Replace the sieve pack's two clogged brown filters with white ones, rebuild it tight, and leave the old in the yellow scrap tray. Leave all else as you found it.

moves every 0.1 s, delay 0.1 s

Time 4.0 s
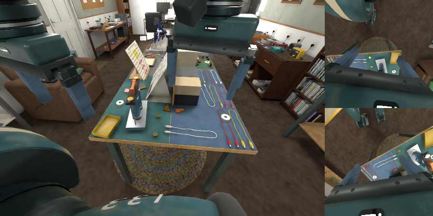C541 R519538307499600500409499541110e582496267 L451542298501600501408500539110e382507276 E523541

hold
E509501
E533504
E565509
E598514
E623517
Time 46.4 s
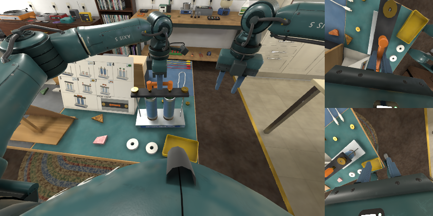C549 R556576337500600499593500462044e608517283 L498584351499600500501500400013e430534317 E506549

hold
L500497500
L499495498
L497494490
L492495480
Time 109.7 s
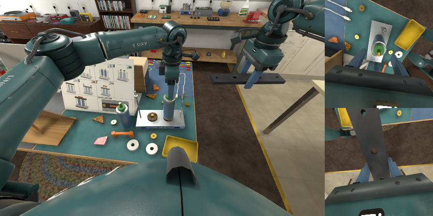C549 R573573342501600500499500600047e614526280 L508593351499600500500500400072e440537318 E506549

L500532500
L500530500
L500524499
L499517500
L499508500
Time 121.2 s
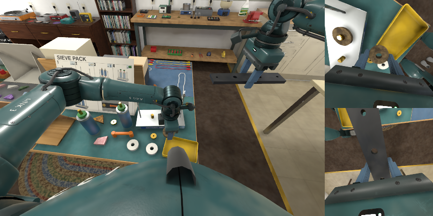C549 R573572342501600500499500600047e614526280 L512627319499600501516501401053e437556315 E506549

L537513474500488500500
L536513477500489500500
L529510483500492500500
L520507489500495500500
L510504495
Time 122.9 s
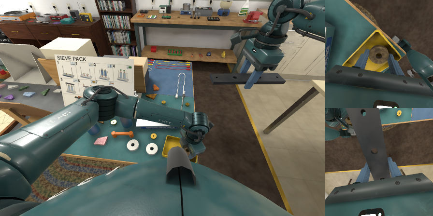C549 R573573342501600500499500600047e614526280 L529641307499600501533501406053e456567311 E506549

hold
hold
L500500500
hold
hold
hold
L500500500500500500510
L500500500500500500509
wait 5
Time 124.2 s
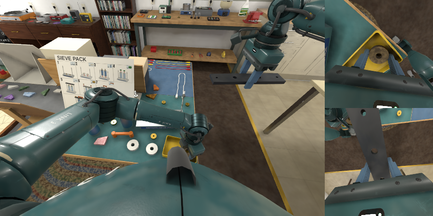C549 R573573342501600500499500600047e614526280 L529642307499600501533501406062e456567311 E506549

hold
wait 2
L500496500
L500492500
L499487500500499500500
L498483500500500500507
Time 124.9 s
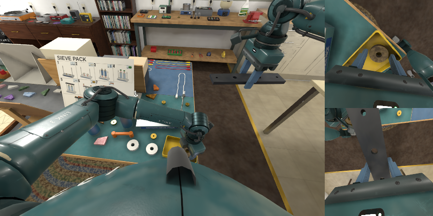C549 R573573342501600500499500600047e614526280 L529638307499600501534501406062e455565311 E506549

L490484502500503500500
L479488503500506500500
L465492505500509500500
L455495505500512500500
L451498503499513500500
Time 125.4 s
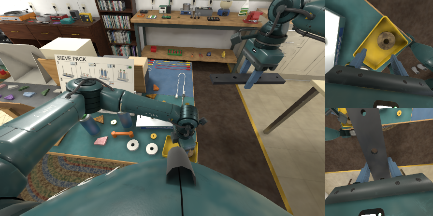C549 R573573342501600500499500600047e614526280 L515632309499600502521502402069e441560314 E506549

L450499501499514500500
L450501500499515500500
L450502500500515500500
L450503501500515501500
L450504502499514501500
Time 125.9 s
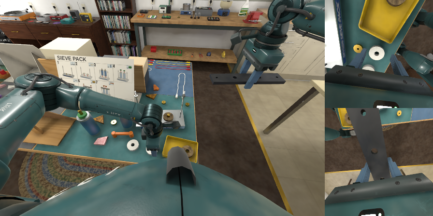C549 R573573342501600500499500600047e614526280 L487633310499600502492502400069e414555310 E506549

L453505506499513500500
L457505509500512500500
L467505510500509500500e476490487
L478505508500506500500
L489503505500503500500
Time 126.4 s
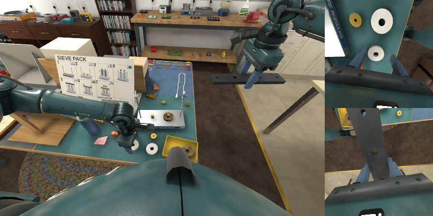C549 R573573342501600500499500600047e614526280 L467636314499600501473501404069e398551302 E506549

L496501502
hold
hold
hold
L500508503
L500516505
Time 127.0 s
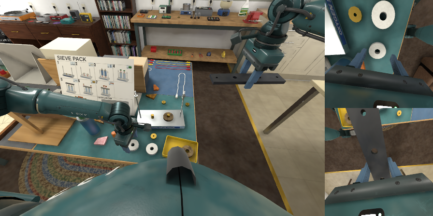C549 R573573342501600500499500600047e614526280 L466637316499600501472501404069e397551302 E506549

L500516503
L500512501
L500507500
hold
hold
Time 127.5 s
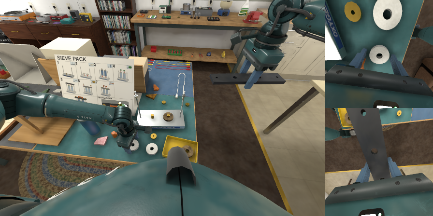C549 R573573342501600500499500600047e614526280 L466643316499600501472501404069e399554302 E506549

L500500499500500500473
hold
hold
hold
hold
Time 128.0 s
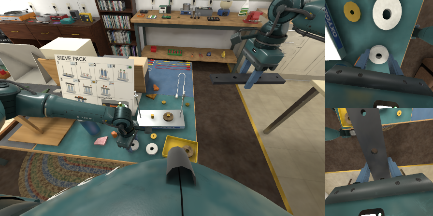C549 R573573342501600500499500600047e614526280 L466643316499600501472501404049e399554302 E506549

hold
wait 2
L500495500500500500490
L501490501
L507487506500499500500
L515485513500497500500
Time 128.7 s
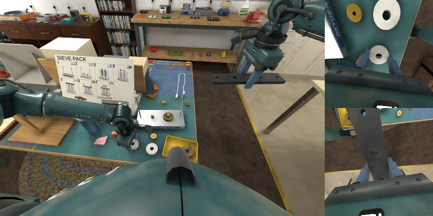C549 R573573342501600500499500600047e614526280 L467640317499600501473501404049e399553303 E506549

L523483521500494500500
L528482526500493500500
L531481530501492500500
L531482532501492500500
L529483534501491500500
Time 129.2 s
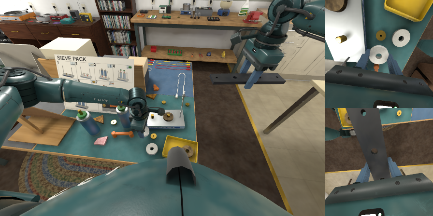C549 R573573342501600500499500600047e614526280 L482630331499600501486501401049e413550311 E506549

L525485536501491500500
L516490538501493500500
L506497537501494500500
L498504529500495500500
L494507518500497500500
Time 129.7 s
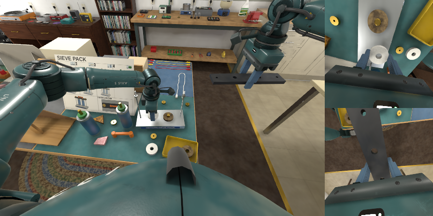C549 R573573342501600500499500600047e614526280 L489626349499600501500501400049e425550315 E506549

L495505508
hold
L499501500501500500500
hold
hold
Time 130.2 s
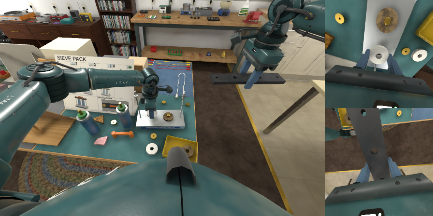C549 R573573342501600500499500600047e614526280 L488628352499600502501502400049e425551314 E506549

hold
L500501500
L500503499
L500505499
L500505499
L500505500
L500506500
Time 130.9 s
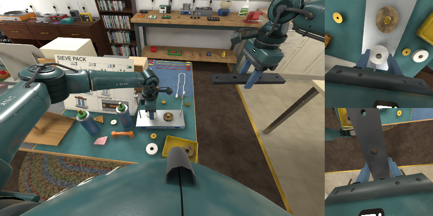C549 R573573342501600500499500600047e614526280 L488630351499600501501501400049e425552314 E506549

L500506500e501499500
L500505500
L500504500
L500505500
L500505500
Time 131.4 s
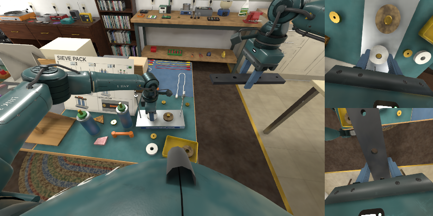C549 R573573342501600500499500600047e614526280 L488633351499600501501502400049e426553314 E506549

L500505500
L500506500
L500506500
L500504500
hold
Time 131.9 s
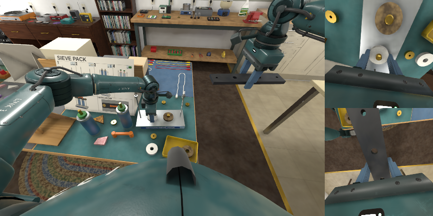C549 R573573342501600500499500600047e614526280 L488635351499600501501501400049e426554314 E506549

hold
L500500500
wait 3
L500500500500500500520
hold
hold
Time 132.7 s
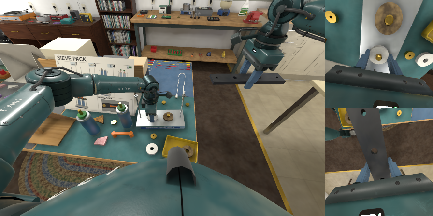C549 R573573342501600500499500600047e614526280 L488635351499600501501501400058e426554314 E506549

L500500500
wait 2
L500499500
L500497499
L500494499
L500491500
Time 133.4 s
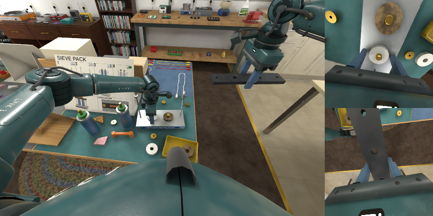C549 R573573342501600500499500600047e614526280 L488635351499600501501501400069e426554314 E506549

L503487498500505500500
L506485495500511500500
L509485492500514500500
L511486491499516500500
L514487491499517500500
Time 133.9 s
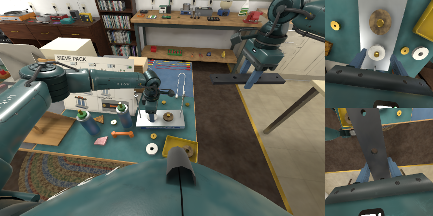C549 R573573342501600500499500600047e614526280 L491627349499600502484502401069e426550315 E506549

L515489492500516500500
L516493496500516500500
L518496501500517500500
L519499505500517500500
L518502508500516500500
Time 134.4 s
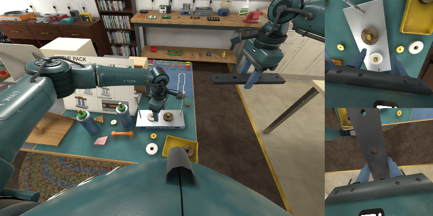C549 R573573342501600500499500600047e614526280 L500623347499600501453501412069e433549316 E506549

L517504509500516500500
L516504510501515500500
L513504508501511500500
L509504506500507500500
L504503503500504500500
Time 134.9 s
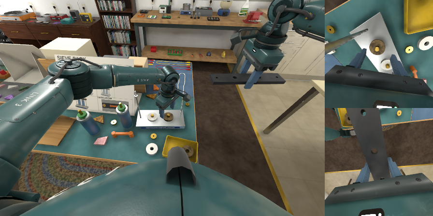C549 R573573342501600500499500600047e614526280 L508625351499600501432501426069e443551317 E506549

L501501501
hold
hold
hold
L500511499
L500522498
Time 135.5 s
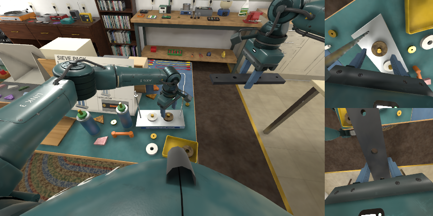C549 R573573342501600500499500600047e614526280 L509627352499600502431501428069e444552317 E506549

L500524498
L500519500
L500510500
L500503500
hold
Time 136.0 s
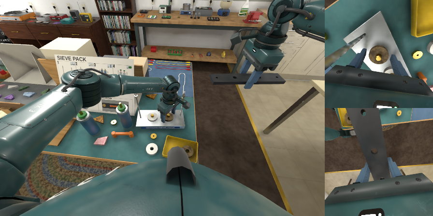C549 R573573342501600500499500600047e614526280 L509636351499600501431501428069e446556315 E506549

L500500500501500500473
hold
L500500500500500500500
hold
hold
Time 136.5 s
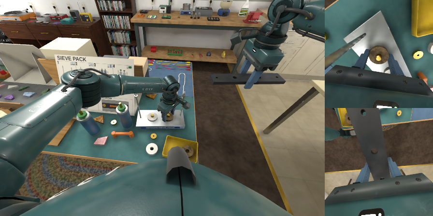C549 R573573342501600500499500600047e614526280 L509636351499600502431501428053e446556315 E506549

hold
L500494499
L500489500
L500483500
L499479499
L492478496
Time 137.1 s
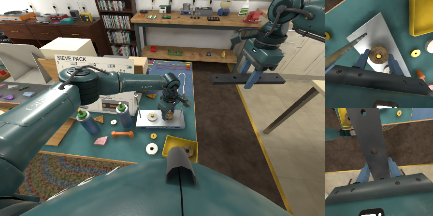C549 R573573342501600500499500600047e614526280 L509630351499600502431501428053e444552316 E506549

L485481491
L484486478499500500500
L488492465499501500500
L498497457499503500500
L507502454499503500500
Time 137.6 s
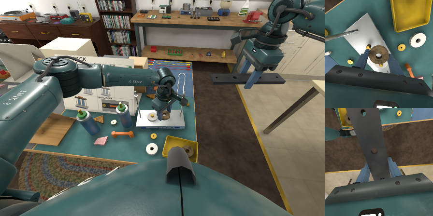C549 R573573342501600500499500600047e614526280 L502622340500600502430502429053e432548316 E506549

L513507454499503501500
L517510456499503501500
L518513461500503500500e517505501
L516516466500503500500e518508500
L512516476
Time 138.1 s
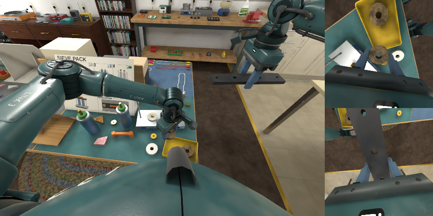C549 R573573342501600500499500600047e614526280 L510627317499600502426501433053e438551317 E506549

L507514486499502500500
L503508494
hold
L500500500
hold
hold
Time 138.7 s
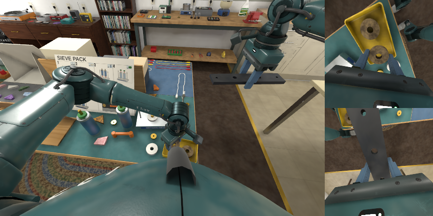C549 R573573342501600500499500600047e614526280 L513632311499600501424500435053e441554316 E506549

L500508501
L500515501
L500519501
L500519500
L500516500
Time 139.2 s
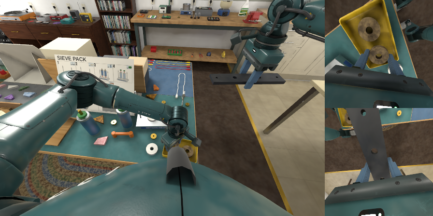C549 R573573342501600500499500600047e614526280 L513640312499600501424500435053e442558315 E506549

L500512500501500500500
L500506500
hold
hold
L500501499
L500500499499500500510
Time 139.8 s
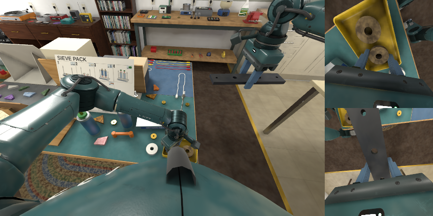C549 R573573342501600500499500600047e614526280 L513642312500600503424501435053e442559315 E506549

L500500499499500500509
hold
L500499500
hold
hold
hold
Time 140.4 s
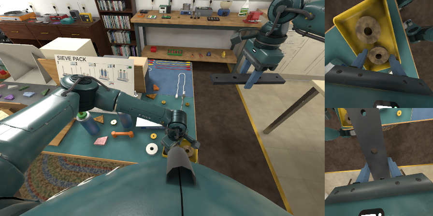C549 R573573342501600500499500600047e614526280 L513642311500600502424501435062e442559315 E506549

L500496500
L500491500
L500485500
L498482500500500500507
L491482500
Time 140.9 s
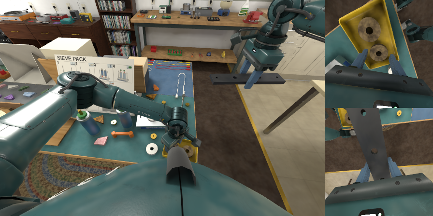C549 R573573342501600500499500600047e614526280 L513636311500600502424501435062e441556316 E506549

L482484500
L470489499
L460495499
L458505497
L462512496
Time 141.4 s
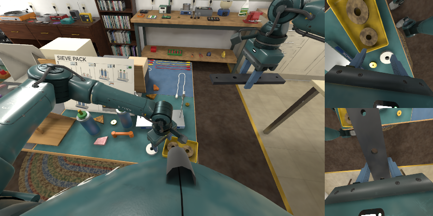C549 R573573342501600500499500600047e614526280 L496632311500600502424501435069e424552314 E506549

L472514496
L483512498
L492508499500501500500
hold
hold
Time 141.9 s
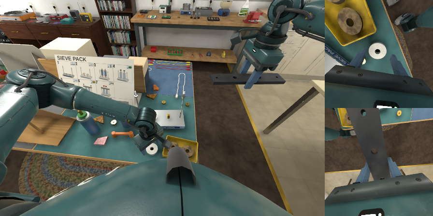C549 R573573342501600500499500600047e614526280 L487637310500600502424501435069e417553312 E506549

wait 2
L502506501
L504513501
L503514501
L501510500
L500505500
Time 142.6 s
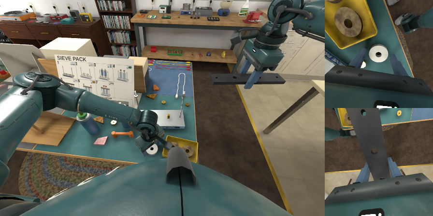C549 R573573342501600500499500600047e614526280 L489642311500600502424501435069e419556312 E506549

hold
hold
L500500500500500501473
hold
L500500500500500500500
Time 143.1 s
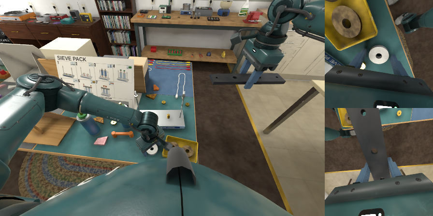C549 R573573342501600500499500600047e614526280 L489643311499600502424501435069e419557312 E506549

hold
hold
hold
hold
hold
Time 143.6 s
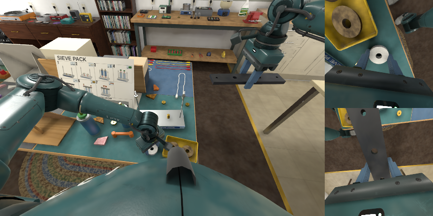C549 R573573342501600500499500600047e614526280 L489643311499600502424501435049e419557312 E506549

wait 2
L500496500500500500490
L500491501
L504487508500499500500
L508485517
L511483529500498500500e510487506
L513482537500497500500
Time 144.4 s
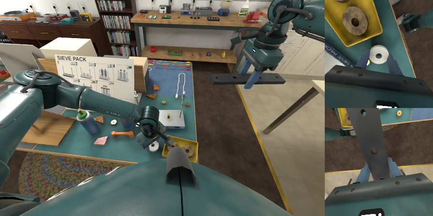C549 R573573342501600500499500600047e614526280 L491637316499600502425501434049e421552313 E506549

L513480541500497500500
L512480543501497499500
L512482544501497499500
L513485543501497500500
L519491539501497500500
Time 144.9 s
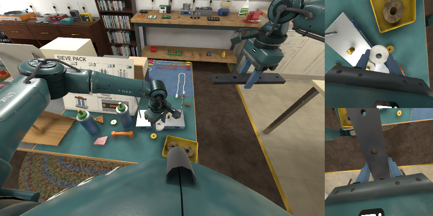C549 R573572342501600500499500600047e614526280 L498627339500600502429501430049e430548316 E506549

L525498533501498500500
L523504522
L517506512
L509505504
hold
